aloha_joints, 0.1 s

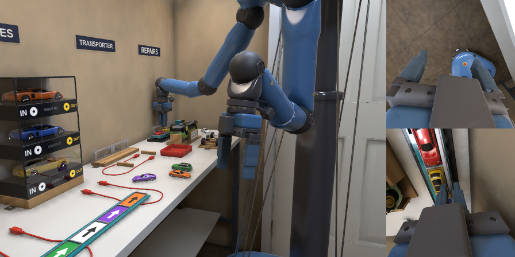R joints 49 32 65 0 -97 -110, 438 -624 71, 1 0 -100, 88 -48 1, 14. L joints 41 -9 133 0 -114 -24, 312 413 144, 13 11 -98, 29 -96 -7, 94. Torso joints 717. Base. Camera 485 1031 356, -13 -97 -19, -99 13 -1
[0.707, -0.155, 2.317, 0.002, -1.984, -0.421, 1.00, 0.852, 0.554, 1.138, 0.003, -1.686, -1.924, 0.15, 0.717, 0.000, 0.000, 0.000]

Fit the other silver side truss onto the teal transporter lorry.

[0.708, -0.155, 2.316, 0.002, -1.984, -0.421, 1.00, 0.852, 0.555, 1.164, 0.003, -1.712, -1.924, 0.15, 0.717, 0.000, 0.000, 0.000]
